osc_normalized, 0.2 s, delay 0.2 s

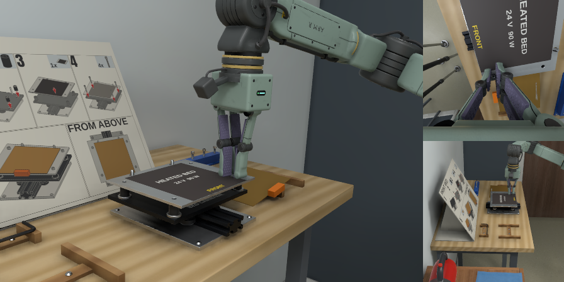R 451 435 81, 0 0 -100, 89 46 0, 8. Base. Camera -159 628 259, 95 -24 -21, -23 -97 5

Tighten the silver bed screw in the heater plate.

[0.009, -0.003, -0.001, -0.003, 0.002, -0.353, 1.00, 0.000, 0.000, 0.000]
